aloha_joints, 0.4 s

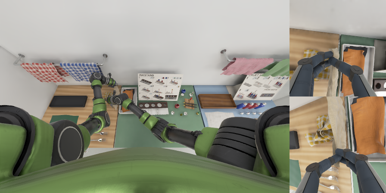R joints -51 18 74 34 -42 123, 450 292 152, 24 26 -93, 0 -96 -27, 0, tips 0 0 139, 12 2 144, -12 8 145. L joints 19 19 75 48 -92 68, 633 296 154, 32 -7 -94, 0 -100 8, 0, tips 0 -13 137, 12 -20 145, -12 -19 145. Torso joints 773. Base. Head 0 63. Camera 98 2 959, 46 0 -89, 0 -100 0
[0.323, 0.340, 1.302, 0.830, -1.603, 1.188, 0.00, 0.000, -0.013, 0.137, 0.012, -0.020, 0.145, -0.012, -0.019, 0.145, -0.887, 0.316, 1.284, 0.586, -0.739, 2.141, 0.00, 0.000, 0.000, 0.139, 0.012, 0.002, 0.144, -0.012, 0.008, 0.145, 0.773, 0.000, 0.000, 0.000, 0.002, 1.093]

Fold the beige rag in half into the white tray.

[0.315, 0.340, 1.280, 0.816, -1.579, 1.173, 0.00, 0.000, -0.023, 0.130, 0.012, -0.005, 0.139, -0.012, -0.005, 0.140, -0.885, 0.315, 1.258, 0.605, -0.719, 2.115, 0.00, 0.000, 0.015, 0.130, 0.012, -0.012, 0.136, -0.012, -0.009, 0.137, 0.773, 0.000, 0.000, 0.000, 0.002, 1.093]
